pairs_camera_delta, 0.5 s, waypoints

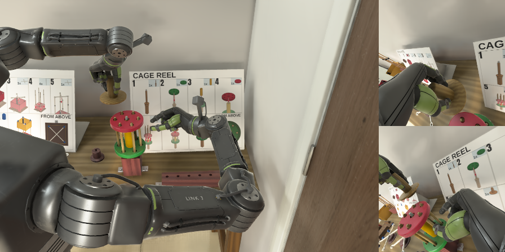R -112 -6 1071, -94 30 15, -7 -59 80, 13, tips 15 28 124, 15 68 126, 6 44 74, -10 40 66, -22 39 60. L -246 -120 1068, -1 79 61, 70 45 -56, 22, tips 15 -28 124, 24 -65 126, 5 -65 125, -10 -43 56, -22 -42 51. Base. Camera 836, 1 -80 -60

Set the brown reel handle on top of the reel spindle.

R: position x=+0 y=+0 z=+0 rotation rx=+0.0 ry=+0.1 rz=+0.0 grip=+1 thumb thumb_x=+0 thumb_y=+0 thumb_z=+0 index index_x=+1 index_y=+0 index_z=+0 middle middle_x=+0 middle_y=+0 middle_z=+0 little little_x=+0 little_y=+0 little_z=+0 | L: position x=+18 y=+19 z=-28 rotation rx=-0.3 ry=-5.5 rz=-4.5 grip=-15 thumb thumb_x=+2 thumb_y=-19 thumb_z=-5 index index_x=-2 index_y=+11 index_z=-3 middle middle_x=+1 middle_y=+8 middle_z=-3 ring ring_x=+0 ring_y=+0 ring_z=+0 little little_x=+0 little_y=+0 little_z=+0 | base forward=+0 left=+0 turn_left=+0.0
